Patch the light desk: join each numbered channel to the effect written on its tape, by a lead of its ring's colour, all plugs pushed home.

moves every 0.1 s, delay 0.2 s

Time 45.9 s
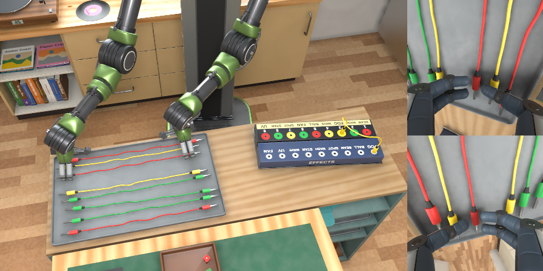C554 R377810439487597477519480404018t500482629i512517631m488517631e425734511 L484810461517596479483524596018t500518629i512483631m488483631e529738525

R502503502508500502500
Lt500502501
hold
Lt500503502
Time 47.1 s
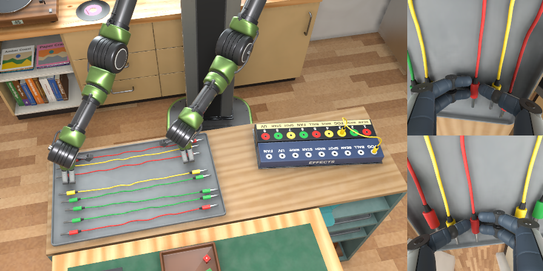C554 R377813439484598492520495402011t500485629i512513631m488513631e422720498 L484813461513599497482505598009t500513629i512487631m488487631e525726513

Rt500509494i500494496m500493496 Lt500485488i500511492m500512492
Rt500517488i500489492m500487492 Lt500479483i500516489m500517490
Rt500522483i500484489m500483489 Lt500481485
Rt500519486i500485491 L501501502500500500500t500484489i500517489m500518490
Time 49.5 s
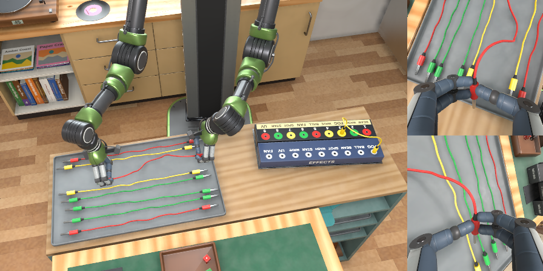C554 R421798424528582451495450414004t500490625i512511630m488511631e434741517 L495796449466590472457511589004t500509626i512489631m488488631e548746529

R584476497493506467500 L553471502484485526500
R584476501495506466500 L555471505483484525500
R584476504497506466500 L556472507481484524500
R583476506498506466500 L558473509480483522500
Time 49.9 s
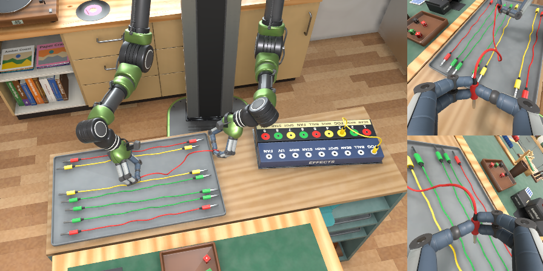C554 R447791422549564441472448419004t500490625i512511630m488511631e439745522 L509787447447571454441509580004t500509626i512489631m488488631e559752543

R584476508500505466500 L559473510479482521500
R583476509502504466500 L560473511478481519500
R583476511503503466500 L560473512478480518500
R580477511505502467500 L558473512478480516500
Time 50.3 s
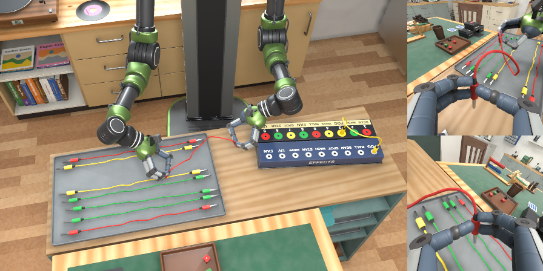C554 R473783423564543437451460423004t500490625i512511630m488511631e445749529 L527778449443546432426508567004t500509626i512489631m488488631e564756560

R575479512506502469500 L555475513479481515500
R561483510505501474500 L545479511483484511500
R545488508504501480500 L535485508487487508500
R527492505 L521490505492492505500
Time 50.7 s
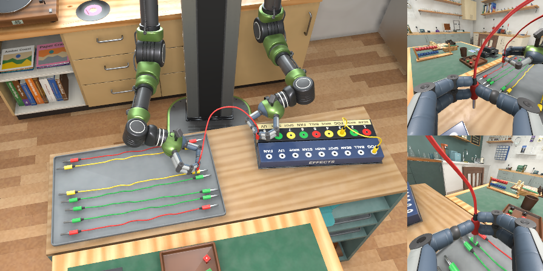C554 R497776426574523437439483423004t500490625i512511630m488511631e450751533 L545769452453519414413507549004t500509626i512489631m488488631e562757574

Rt500514491i500486492m500485491
R505498502t500511494i500488494m500487493
hold
R500499501500500499500i500488493
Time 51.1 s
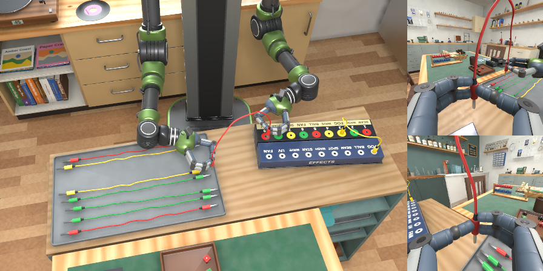C554 R506773428576514437437493423004t500490626i512511630m488511631e453751535 L552766454460509409409506540004t500509626i512489631m488488631e560756578

R500499501
hold
hold
hold
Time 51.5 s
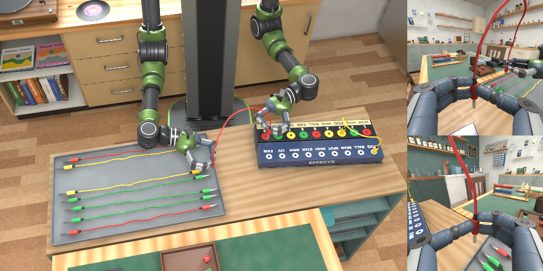C554 R506773428576514437437494423004t500490626i512511631m488511631e453751535 L552766454461509409409506540004t500509626i512489631m488488631e560756579

hold
L499499501
hold
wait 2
B500502504
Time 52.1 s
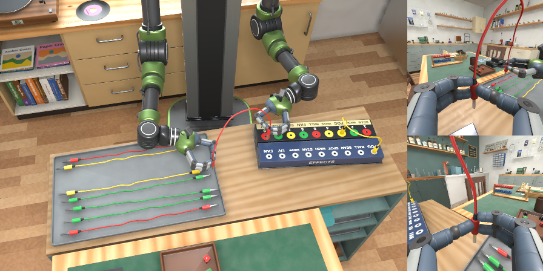C554 R506773428576514437437494423004t500490626i512511631m488511631e453751535 L552766454461509409409506540004t500509626i512489631m488488631e560756579

B501508514
B502517528
B502526542
B502533555
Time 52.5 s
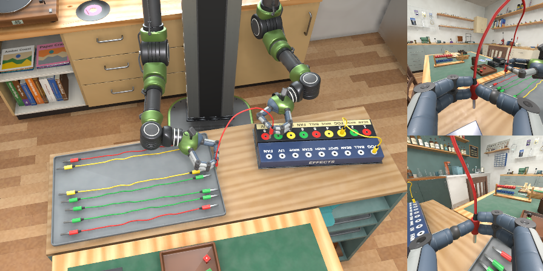C554 R511773428578513439439494421004t500490626i512511631m488511631e455751534 L556766455463509408408506538004t500509626i512489631m488488631e561756579

B503539566
B503543573
B503545576
B502545577
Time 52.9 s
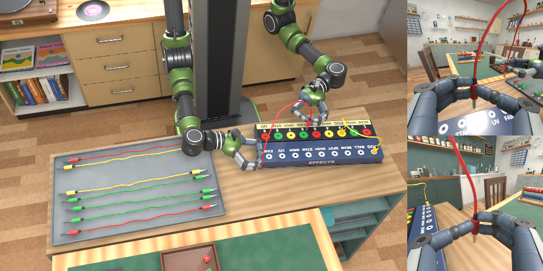C554 R553773430587514452453494412004t500490626i512511631m488511631e476751527 L592766464479509403403506522004t500509626i512489631m488488631e575756587

L499499502 B502544574
B502541568
B503535559
B502528548
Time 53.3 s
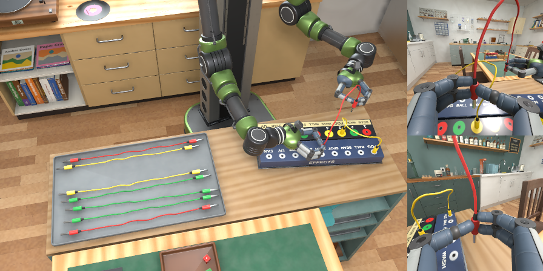C554 R604773445595514472472494404004t500490626i512511631m488511631e508751522 L635766486500509400400506501004t500509626i512489631m488488631e591756603

B502519534
B501511519
hold
hold
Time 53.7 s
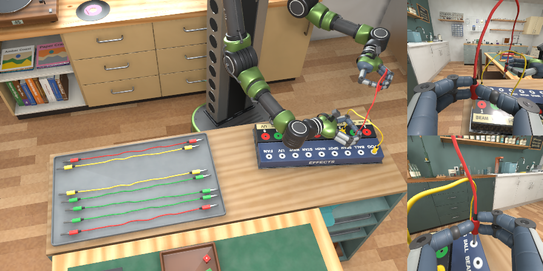C554 R632773458598514484485494401004t500490626i512511631m488511631e530751523 L658766503512509401401506488004t500509626i512489631m488488631e601756615

hold
hold
hold
hold
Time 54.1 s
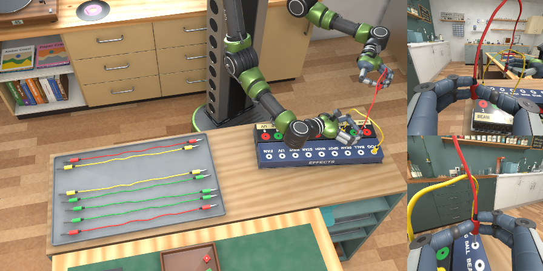C554 R632773458598514484485494401004t500490626i512511631m488511631e531751523 L658766503513509401401506488004t500509626i512489631m488488631e601756615

hold
hold
hold
hold
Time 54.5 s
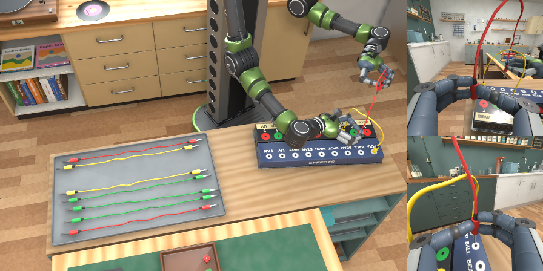C554 R633773458598514484485494401004t500490626i512511631m488511631e532751523 L658766504513509401401506488004t500509626i512489631m488488631e601756615

R504504501499500500500
R509510500497499501500
R517520500496499501500
R522528499495499502500
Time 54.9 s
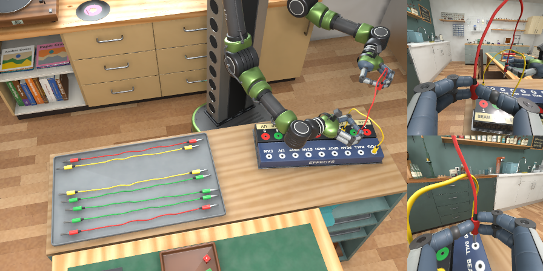C554 R633774458598514484485494401004t500490626i512511631m488511631e532751523 L658766504513509401401506488004t500509626i512489631m488488631e602756615

R522532499496499502500
R519530499
R514524500498500501500t500514491i500486491m500485491
R509517500t500516489i500485490m500484489
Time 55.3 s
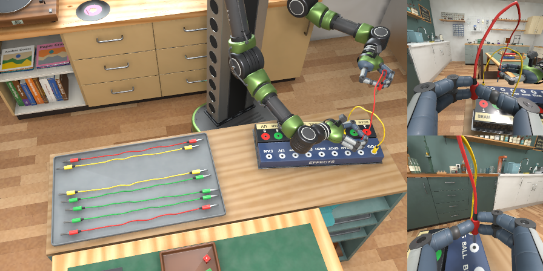C554 R639782457598514485486489402004t500490626i512511631m488511631e536749519 L658766503513509401401506488004t500509626i512489631m488488631e601756615

Rt500513492i500487492m500486491
Rt500512493i500488493m500487492
R500501501
hold
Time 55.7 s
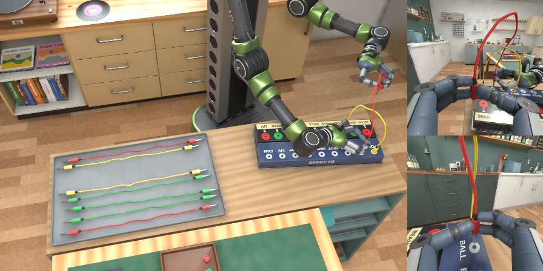C554 R642788457598515484486488402004t500490626i512511631m488511631e539747516 L658766504513509401401506488004t500509626i512489631m488488631e601756615

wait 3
R499500500
hold
hold
R499499501
hold
hold
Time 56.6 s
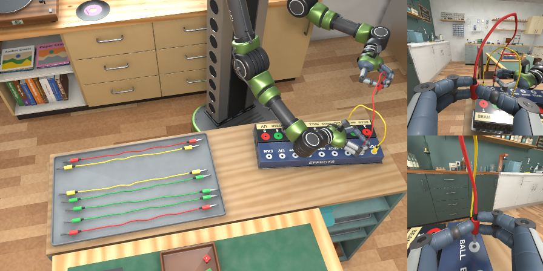C554 R642788457598515484486488402004t500490626i512511631m488511631e539747515 L658766504513509401401506488004t500509626i512489631m488488631e601756615

hold
R499500501
R499502501
R499505501
R500507501500500501500
R500508501
R500508500
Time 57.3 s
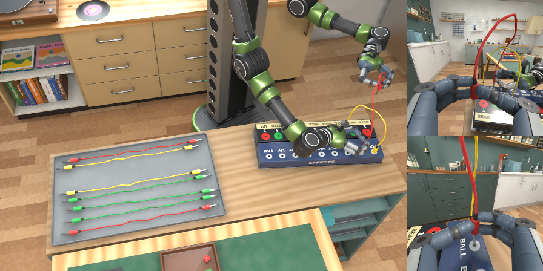C554 R642789457598515484486488402004t500490626i512511631m488511631e539747515 L658766504513509401401506488004t500509626i512489631m488488631e601756615

R500506500
R499505500
R499502501
hold
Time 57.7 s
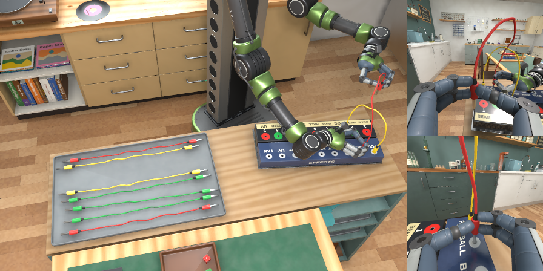C554 R642791457598516484486488402004t500490626i512511631m488511631e540746514 L658766504513509401401506488004t500509626i512489631m488488631e601756615

hold
R500502501
R500504501
R500508501
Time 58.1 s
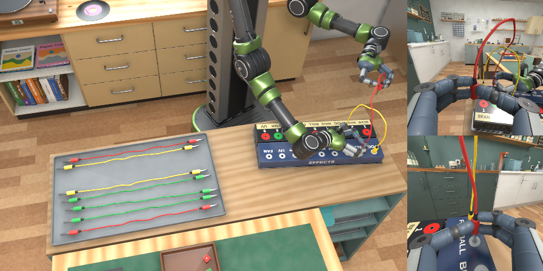C554 R642792457598516484486488402004t500490626i512511631m488511631e540746514 L658766504513509401401506488004t500509626i512489631m488488631e601756615

R499510501
R499512501
R499514501t500513492i500487492m500486491
R499516502t500515490i500485491m500484490
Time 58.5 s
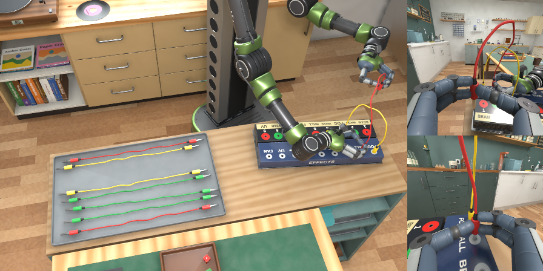C554 R642794457598515485486487402004t500490626i512511631m488511631e541745513 L658766504513509401401506488004t500509626i512489631m488488631e601756615

R499515502t500516488i500484489m500482488
R498516503t500517487i500483489
R498515502
Rt500517488
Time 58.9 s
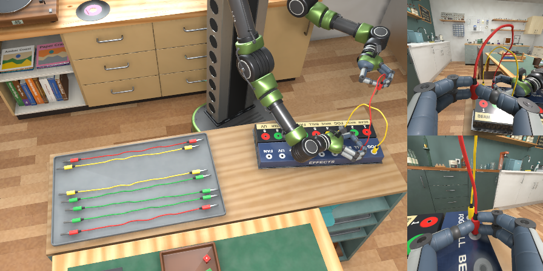C554 R642798457598515484486487402004t500490626i512511631m488511631e543744510 L658766504513509401401506488004t500509626i512489631m488488631e602756615

hold
hold
hold
hold
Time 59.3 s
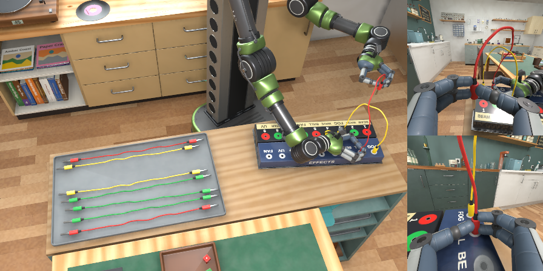C554 R643799457598515484486487402004t500490626i512511631m488511631e544742508 L658766504513509401401506488004t500509626i512489631m488488631e602756615

R498504502t500515490i500485491m500484490
R498502502t500506496i500494495m500493494
R498499501t500494502i500504499m500504498
R498498501t500490504i500508500m500508500
R498497501t500489504i500508500m500509500
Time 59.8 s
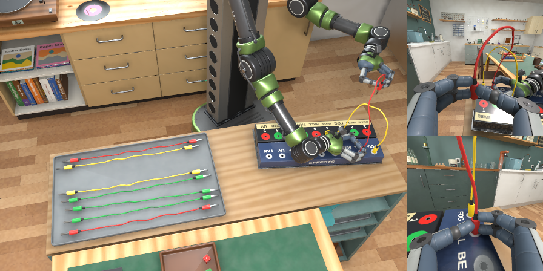C554 R643799457598516484486487402005t500490626i512512631m488511631e544743509 L658766504513509401401506488004t500509626i512489631m488488631e602756615

R498496501t500491503i500507500
R495496502t500497501i500502500m500503500
R490497502
R480496503m500499500
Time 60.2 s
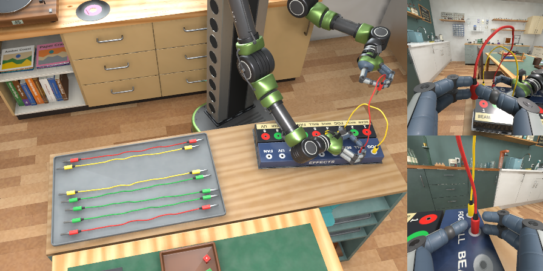C554 R642799457597516485486488402024t500479630i512520630m488520630e543744510 L658766503513509401401506488004t500509626i512489631m488488631e601756615

R470495505 L498500500
R459492507 L492501499
R450488508 L482502497
R443485509 L466505495501500500500
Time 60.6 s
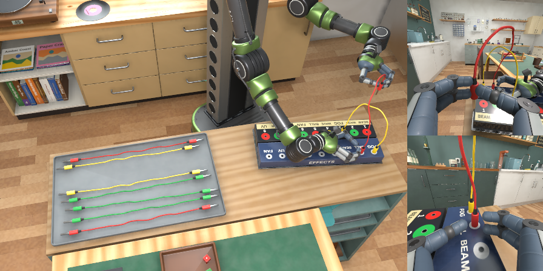C554 R636798458597516485486488402023t500479630i512520630m488519630e539746513 L658766503513509401401506488004t500509626i512489631m488488631e601756615

R438483510 L452507492
R436482511500502499500 L439510489
R434480512500505499500 L432510488501500499500
R433478512500508499500 L428511487502500499500
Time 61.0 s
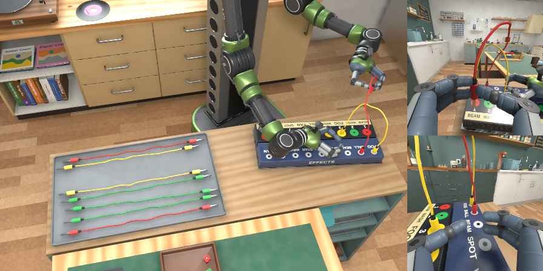C554 R619793460597516484486488402023t500479630i512519630m488519630e529752524 L648768501513510401401506488004t500509626i512489631m488488631e599756619

R433477512500511500500 L427512487
R433476513500513500500 L428513486
R433476513500515500500 L431515483501500500500
R433475513500515499500 L440519476501500500500
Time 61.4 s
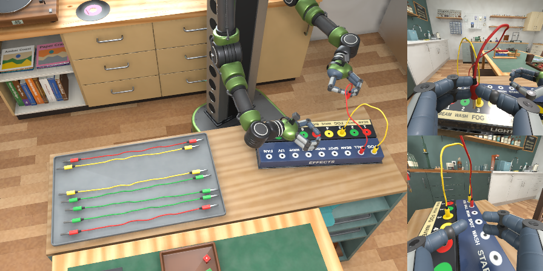C554 R599787463596516476478488403023t500479630i512519630m488519630e519756538 L627771497514511402401507487004t500509626i512489631m488488631e597754629

R433475513499515499500 L450524469
R435476512499515499500 L463527464
R439478511499514500500 L474529463
R450481509500512500500 L485528467
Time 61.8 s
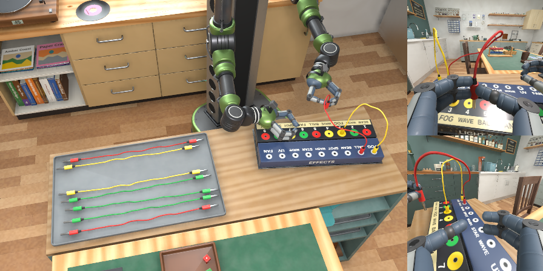C554 R578780467591516462463488408023t500479630i512519630m488519630e515756555 L609777489514512402401507487004t500509626i512489631m488488631e604754631

R463486507500509500500 L493525472
R478491505 L498520480
L501514486
hold
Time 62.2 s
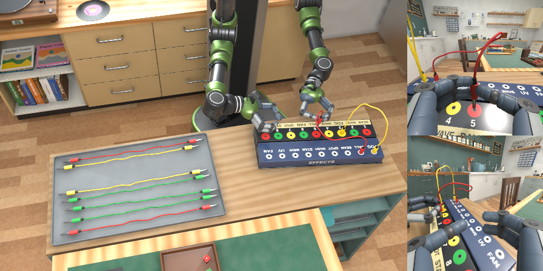C554 R563774469586516451452487413023t500479630i512519630m488519630e518755566 L604786479514512402401507487004t500509626i512489631m488488631e608756621

R498499501 L501504497
hold
hold
hold
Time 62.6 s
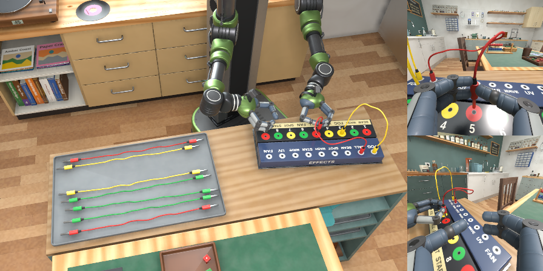C554 R561773469585516449451487414023t500479630i512519630m488519630e519755567 L604789476514512402401507487004t500509626i512489631m488488631e608756616

L499501501
L499502501
L499505502
L500507502
L500508502
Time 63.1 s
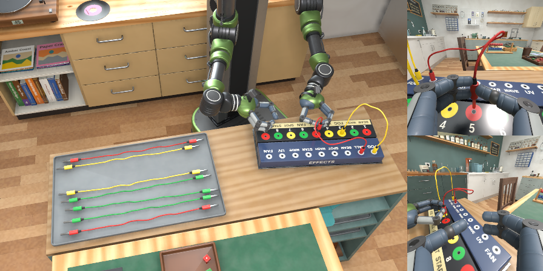C554 R561773469585516449451487414023t500479630i512519630m488519630e519755567 L604789476514512402401507487004t500509626i512489631m488488631e608756616

L500508501
L500507501
L499505501
hold
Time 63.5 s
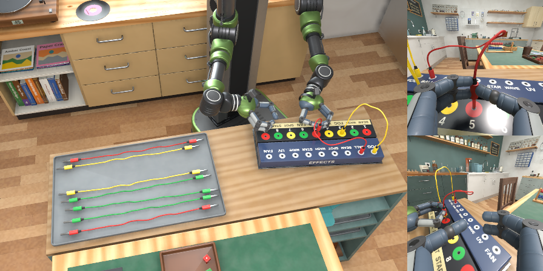C554 R561773469585516449451487414023t500479630i512519630m488519630e519755567 L604792476514512402401507487004t500509626i512489631m488488631e608756615

hold
L500500501
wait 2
L500502501
L500504501
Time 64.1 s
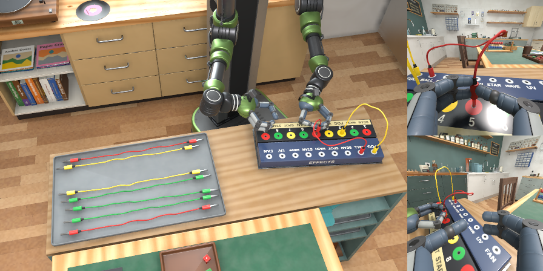C554 R561773469585516449451487414023t500479630i512519630m488519630e519755567 L604793476514512402401507487004t500509625i512489631m488488631e608756615

L500508501
L500510501
L500513501
L500514501
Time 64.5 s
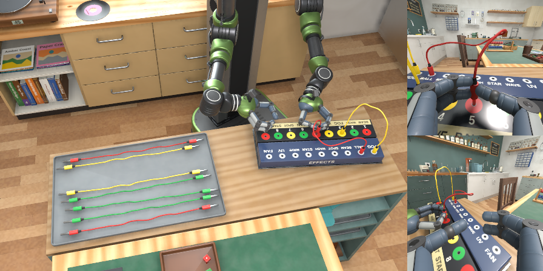C554 R561773469585516449451487414023t500479630i512519630m488519630e519755567 L604794476514512402401507487004t500509625i512489631m488488631e608756614

L499515501
L499516503
L499516503
L499513503
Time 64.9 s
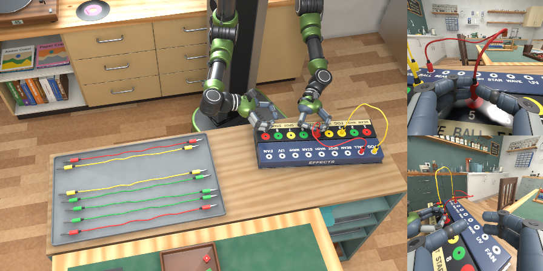C554 R561773470585516449451487414023t500479630i512519630m488519630e519755567 L604797476514512402401507487004t500509625i512488631m488488631e608756613

L499510503501500500500
hold
hold
L499510503
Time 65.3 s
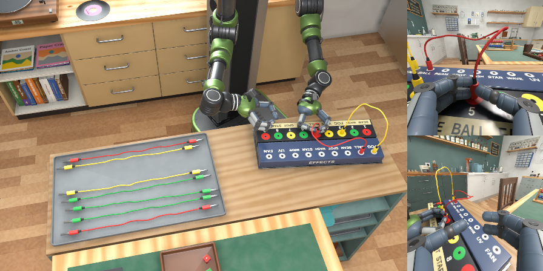C554 R561773470585516449451487414023t500479630i512519630m488519630e519755567 L604799476514511402401508487004t500509625i512488631m488488631e608756612

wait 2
L500507501t500491495i500509495m500510495
L500504500t500501500i500501500m500501500
L500502499t500502500i500499500m500499500
L501500498t500503500i500498500m500497500
Lt500503500i500497500m500497500
